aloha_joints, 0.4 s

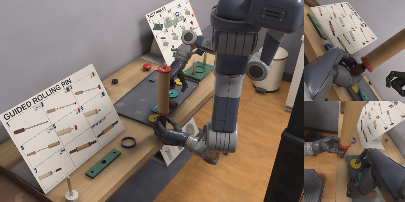R joints -1 18 -9 78 43 -89 -51, 413 -23 115, -30 12 -95, 36 93 0, 37, tips 15 11 113, 15 82 113, 6 44 74, -10 41 66, -22 39 59. L joints -59 -4 1 38 66 86 59, 386 99 66, 88 -45 13, -44 -89 -11, 20, tips 16 -28 125, 22 -63 126, 4 -62 125, -12 -61 121, -28 -59 109. Torso joints 748. Base. Camera -273 969 904, 52 -64 -57, -77 -64 0
[-1.022, -0.075, 0.017, 0.663, 1.155, 1.507, 1.025, 0.21, 0.016, -0.028, 0.125, 0.022, -0.063, 0.126, 0.004, -0.062, 0.125, -0.012, -0.061, 0.121, -0.028, -0.059, 0.109, -0.015, 0.313, -0.165, 1.362, 0.757, -1.547, -0.885, 0.38, 0.015, 0.011, 0.113, 0.015, 0.082, 0.113, 0.006, 0.044, 0.074, -0.010, 0.041, 0.066, -0.022, 0.039, 0.059, 0.748, 0.000, 0.000, 0.000]

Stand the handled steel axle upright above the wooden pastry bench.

[-1.021, -0.074, 0.018, 0.652, 1.155, 1.506, 1.027, 0.05, 0.010, -0.059, 0.112, 0.021, -0.045, 0.119, 0.004, -0.057, 0.123, -0.011, -0.057, 0.120, -0.028, -0.057, 0.108, -0.029, 0.420, -0.213, 1.055, 0.793, -1.530, -1.210, 0.38, 0.015, 0.011, 0.113, 0.015, 0.082, 0.113, 0.006, 0.044, 0.074, -0.010, 0.041, 0.066, -0.021, 0.039, 0.059, 0.748, 0.000, 0.000, 0.000]
